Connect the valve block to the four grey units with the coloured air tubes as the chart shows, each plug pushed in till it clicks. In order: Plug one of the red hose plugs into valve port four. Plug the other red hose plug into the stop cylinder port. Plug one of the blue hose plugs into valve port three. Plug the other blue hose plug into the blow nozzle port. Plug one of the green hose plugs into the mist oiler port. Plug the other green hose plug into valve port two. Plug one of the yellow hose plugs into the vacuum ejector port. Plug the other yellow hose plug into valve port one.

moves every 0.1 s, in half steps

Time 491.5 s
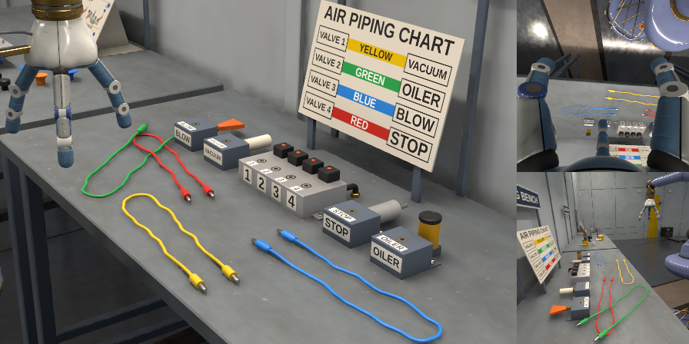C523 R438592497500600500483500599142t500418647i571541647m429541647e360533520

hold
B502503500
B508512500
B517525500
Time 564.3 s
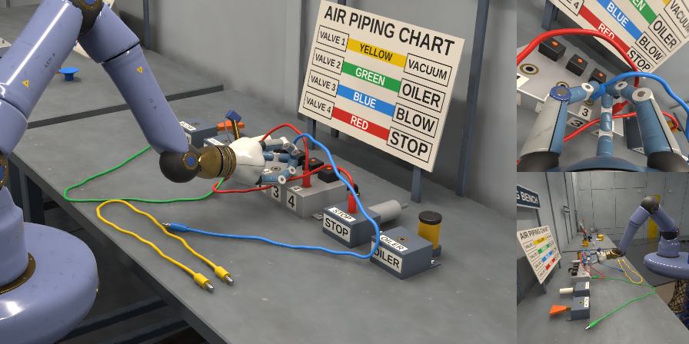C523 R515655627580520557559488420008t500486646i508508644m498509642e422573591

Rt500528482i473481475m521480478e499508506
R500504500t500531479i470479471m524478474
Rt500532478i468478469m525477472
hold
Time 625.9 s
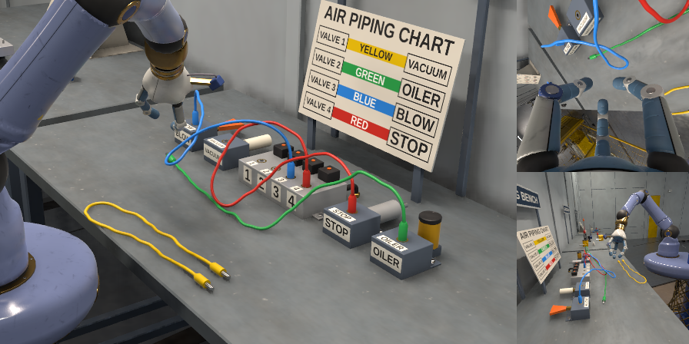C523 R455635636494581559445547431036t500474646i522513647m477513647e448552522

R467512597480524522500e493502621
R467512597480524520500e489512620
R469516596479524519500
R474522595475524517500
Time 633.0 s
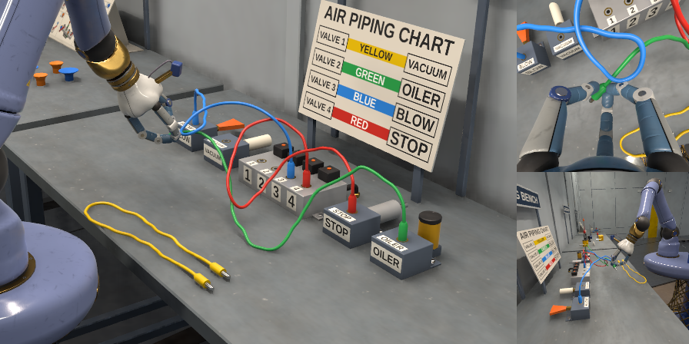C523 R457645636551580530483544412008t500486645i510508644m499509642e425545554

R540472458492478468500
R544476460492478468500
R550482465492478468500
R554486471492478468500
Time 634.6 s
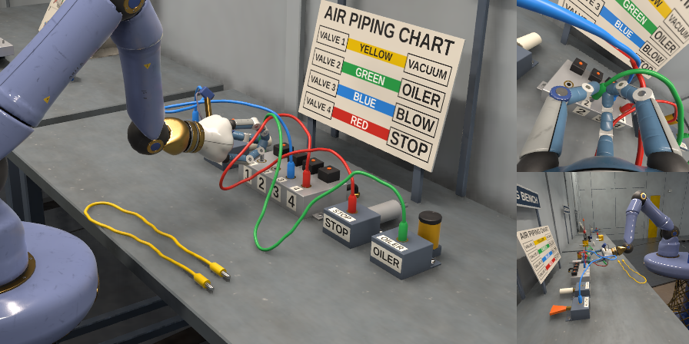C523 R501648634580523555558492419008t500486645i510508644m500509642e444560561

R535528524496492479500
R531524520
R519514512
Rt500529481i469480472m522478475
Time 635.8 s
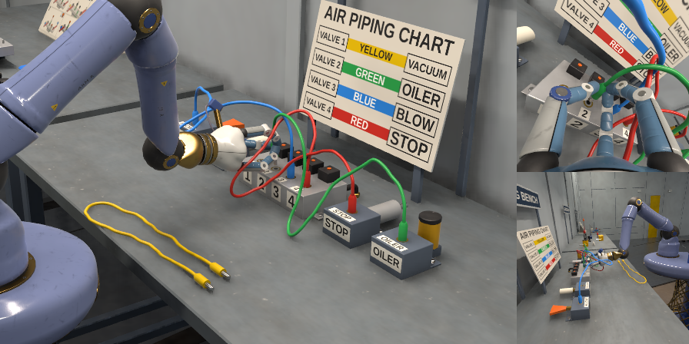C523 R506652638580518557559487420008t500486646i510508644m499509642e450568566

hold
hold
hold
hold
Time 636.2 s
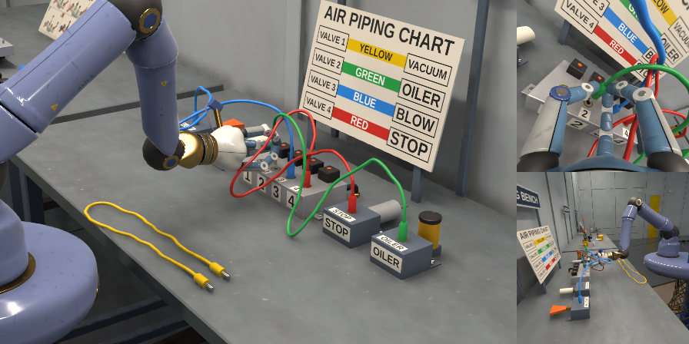C523 R506652638580518557559487420008t500486646i510508644m499509642e450568566

hold
hold
hold
hold
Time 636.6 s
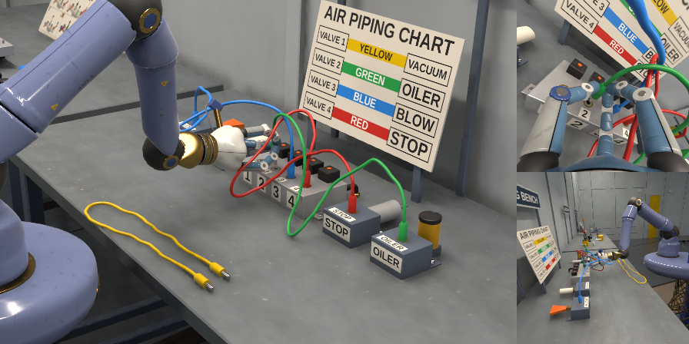C523 R506652638580518557559487420008t500486646i510508644m499509642e450568566

hold
hold
R501500498499500502500
R503504497500500509500
R505508498503502514500
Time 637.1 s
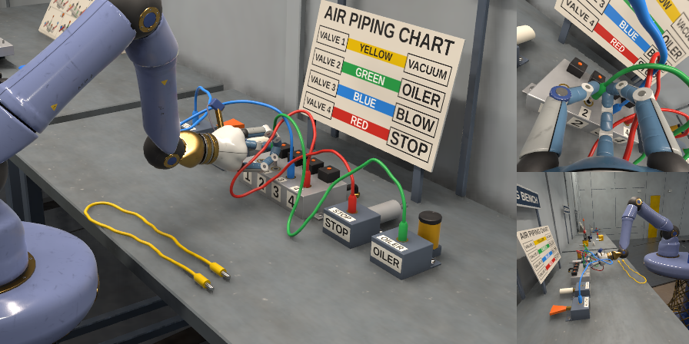C523 R507653637580521556559490420008t500486646i510508644m499509642e450568565

R507508499503502512500
R506508501
R506508501
R504510500
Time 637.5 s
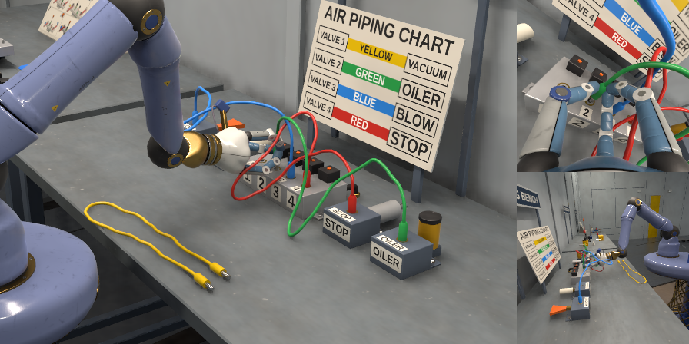C523 R508655637579524556559493420008t500486646i510508644m499509642e451568564

R502510501
R500510500t500525485i474483479m517481482
Rt500528482i471481475m520480478
R501504498t500530480i468479471m523478474
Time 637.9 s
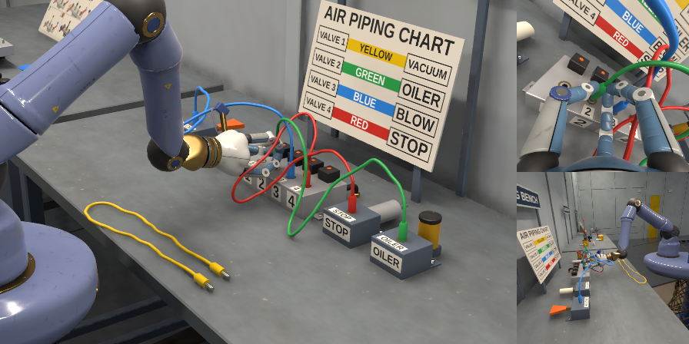C523 R508656637579524556559493420008t500486646i510508644m499509642e451569565

Rt500532478i467479469m524477472
hold
hold
R503504499492500509500
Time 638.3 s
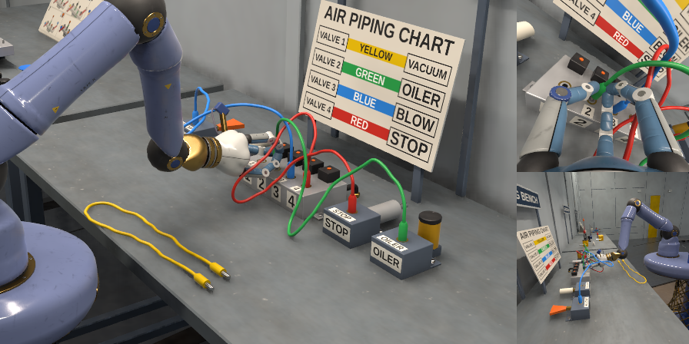C523 R508656637579524556559493420008t500486646i509508644m500509642e451569565

R502504501485500520500
R502502501483500525500
R502502501483500523500
R502508501t500527483i472481476m520480479
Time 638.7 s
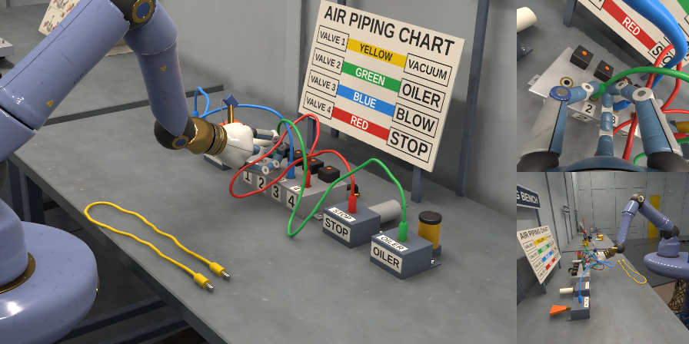C523 R508657638574542552560493420008t500486646i509508644m500509642e448564562

R502518501499500502500t500525485i475483479m517481482
R502528501t500528482i471481475m520480478
R502536501t500531479i468480470m522478474
R504536502t500532478i466479468m523477472
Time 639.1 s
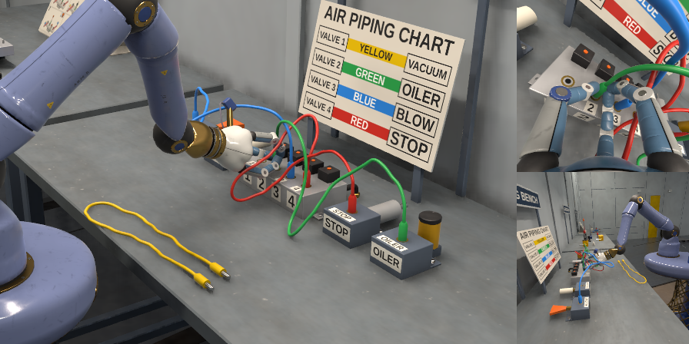C523 R508659638575540553560494420008t500486645i511508644m501509641e449565563

hold
Rt500531479m522477473
hold
hold
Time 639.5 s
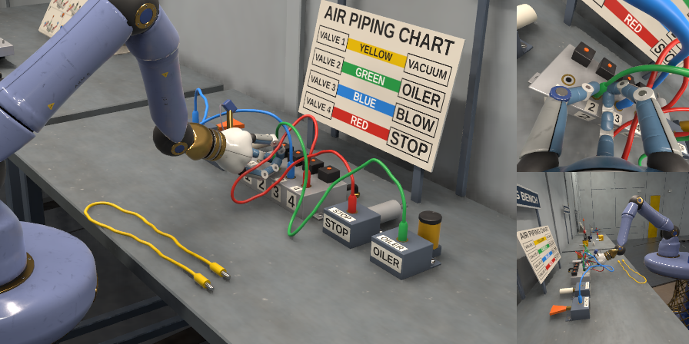C523 R508659638575540553560494420009t500486645i511508644m501509641e449566563

R502508501
R499496497
R499496497
hold
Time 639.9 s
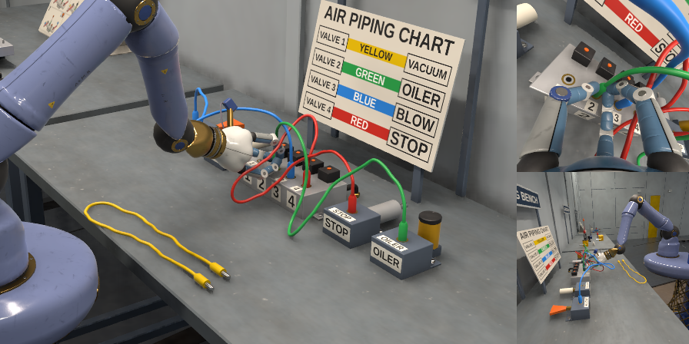C523 R508659637574541553560494420008t500486645i510508644m501509642e448564562

R500498500
hold
hold
hold
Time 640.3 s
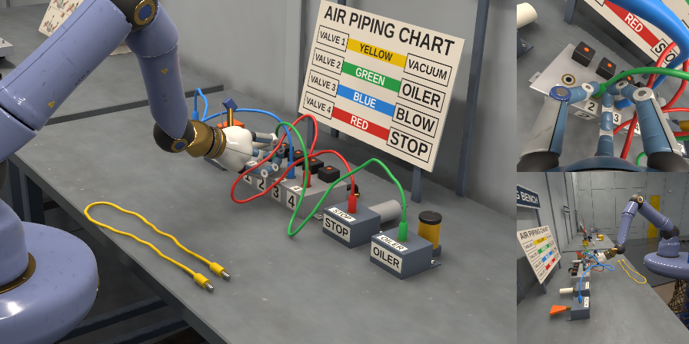C523 R508659637574541553560494420008t500486645i510508644m500509642e448564563

Rm524479472
Rt500527482i471481474m521481476
R501500498t500511493i486490490m505490492
Rt500494500i506501501m486502503
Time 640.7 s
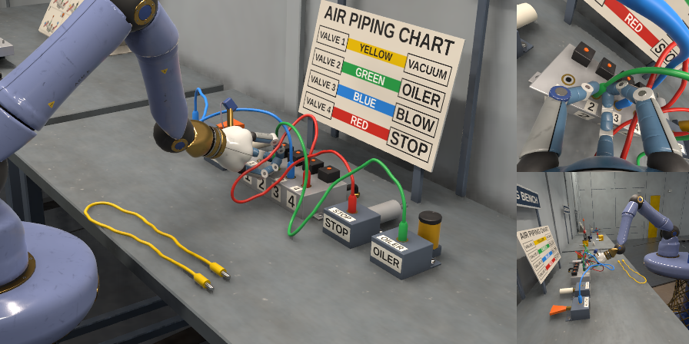C523 R508659637574541553560494420009t500485645i510508644m499509641e448564563

R499500497t500489502i512505503m479506505
R493498495t500488501i514506502m480505505
R485498489i513506502m483505504
R474492480t500498500i509504501m484504503
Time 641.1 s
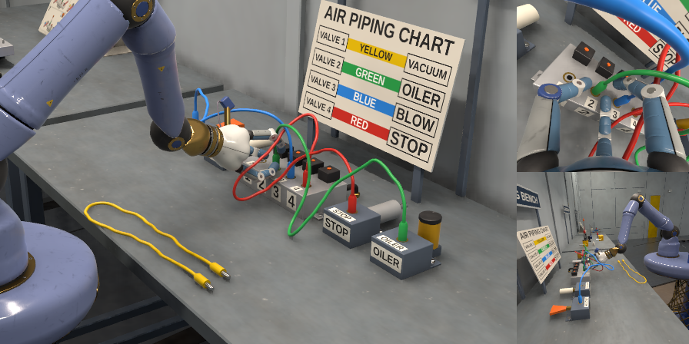C523 R506658636574541553560493420033t500473646i524513646m486513645e447563562

R464484473497496501500i506503501m484504503
R462472472489486504500m490501502
R464468471482476507500i501501500m500499500
R465464470477472507500m504498499
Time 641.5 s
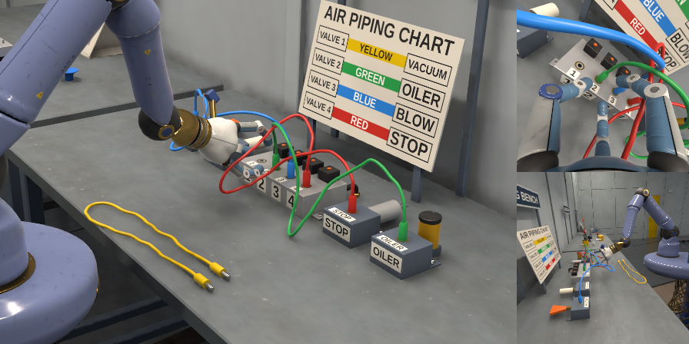C523 R498652630567548557569488429042t500474646i527515647m474514647e442555555

R465464470474470509500i498500500
R466462468474468509500i498499500
R467460466475468507500i496498500m501499500
R467460460477468507500
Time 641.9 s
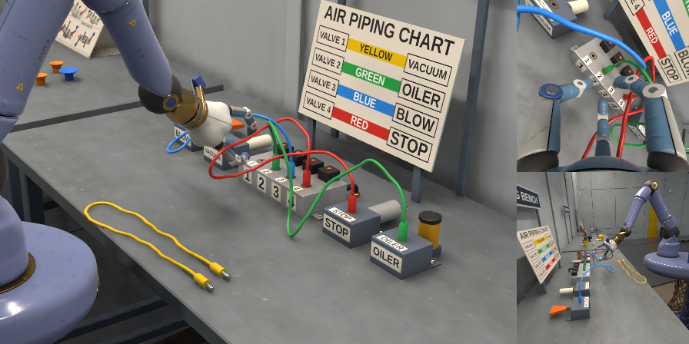C523 R490645623551561560583481448037t500474647i524514647m477513646e432544544

R471466452477468507500
R475472441475468507500
R483478434474468504500i499500500
R488484427474466504500
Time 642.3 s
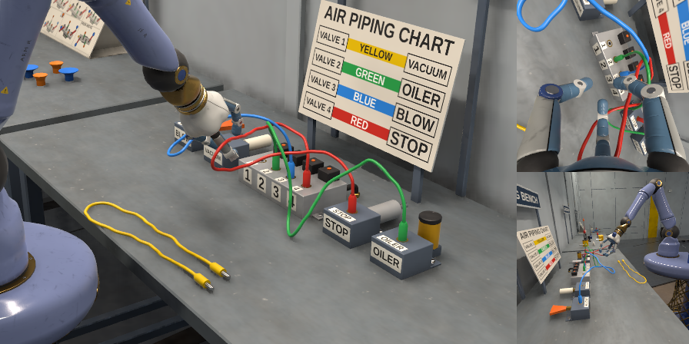C523 R485640610536574557593476472036t500474647i523513647m477513646e427539527

R491490424475466502500
R496492420475468502500
R496494420475470502500
R498496419474470500500
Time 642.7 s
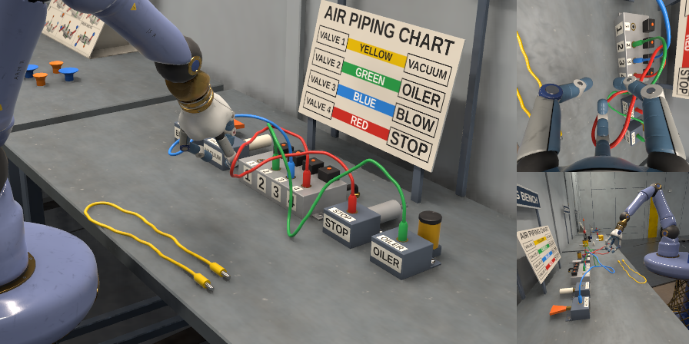C523 R483639594523584550597474498036t500474647i522513647m478513646e429542508

R498498420472470499500m500501501
R495500421470470498500
R496504424470472498500
R497512427470474498500
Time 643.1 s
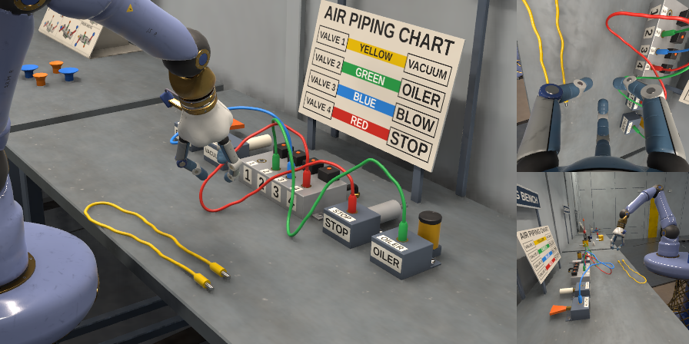C523 R482640577516592536594474523036t500474647i522513647m477514647e427544499

R499520432469474495500m500499499
R500530439467476495500e503500508
R501538448467476496500
R504546460467476496500
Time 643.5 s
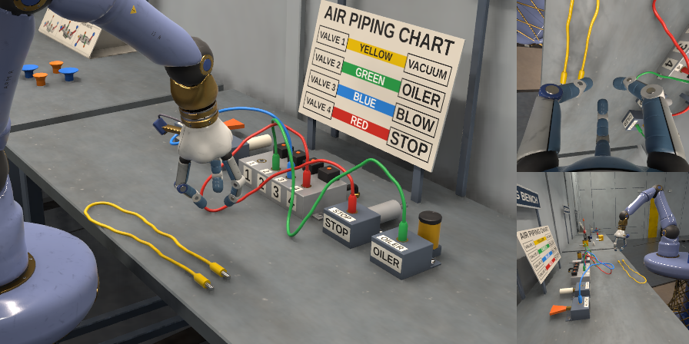C523 R482647564515597517587479545036t500474646i522513647m478513646e427544499

R504552471467478496500
R503554477465478496500
R504552482464478497500
R505550485466478498500
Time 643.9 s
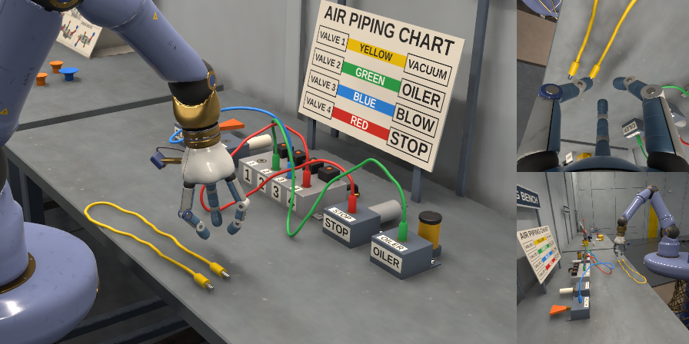C523 R483658559516599495578491562036t500474646i522513647m478513646e435545509

R504546486469480497500
R504526491479488498500
R501508498
hold
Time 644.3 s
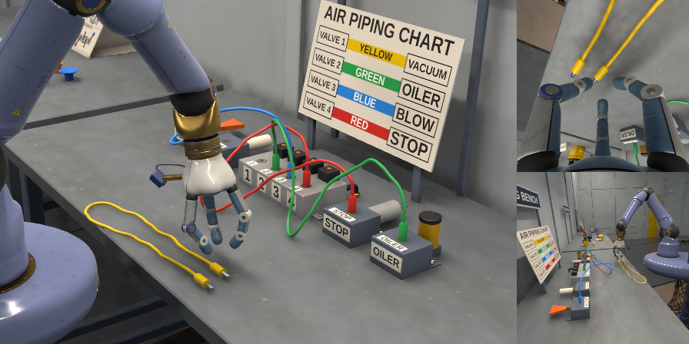C523 R484663557517597485573498568036t500474647i522513647m478513646e441548514

hold
R501526503500504500500e524518500
R500552504500506500500
R499554506
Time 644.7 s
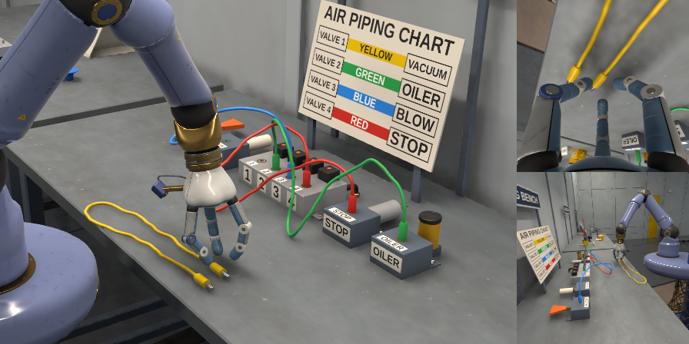C523 R484670558517597484575498566036t500474646i522513647m478513646e446551515

R498538504
R497518501
hold
R501504498i502500501
hold
Rt500503500i500499501m502499500
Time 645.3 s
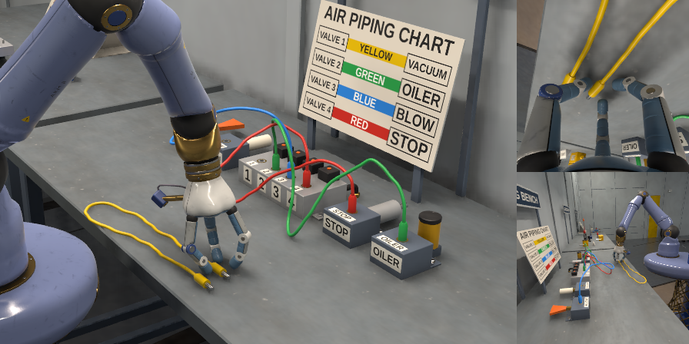C523 R484673558517597485575497566034t500474647i520512645m478513646e449553517

Rt500505500i498498501m504498500
R501502498500498500500
R501504498t500505500i498498501m504498500
Rt500505500i498498501m504498500
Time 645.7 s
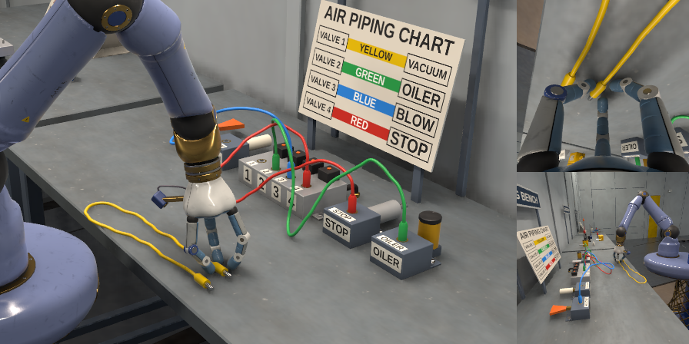C523 R484673558517597485574497567024t500480647i516510645m482510646e449553517

R501504498t500505500i498498501m504498500
R501504498t500505500i498499501m504498500
R501504498t500501500i498499501m504498500
R501506498t500506497i495497498m507496496
Rt500519490i480488487m522487485
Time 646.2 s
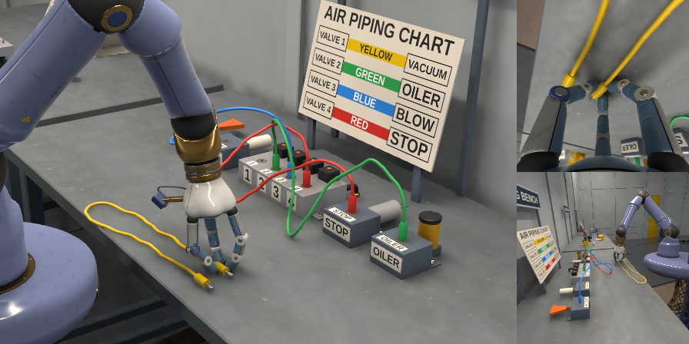C523 R484674558517597485574497567016t500484647i513508645m486509646e449554517

Rt500531480i468480472m534480470
R500506500t500532478i466478469m533479469
Ri471479471m527478473
hold
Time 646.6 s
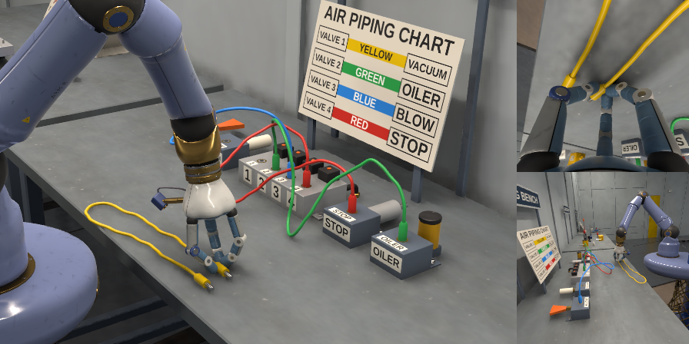C523 R484674558517597485574498567007t500486645i507509643m497509642e450554517

R502502501
R502492501m525478473
R502480501
R500456500500500500500t500529481i473480475m523479476
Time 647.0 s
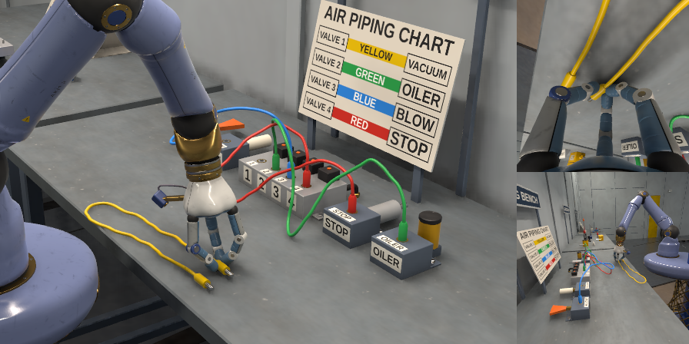C523 R484672558517597485574497567007t500486645i508509643m497509642e448553516

R500442500t500524486i478483482m517482483
R500458500
Rt500527483i474481477m521481479
Ri475482478m520481480
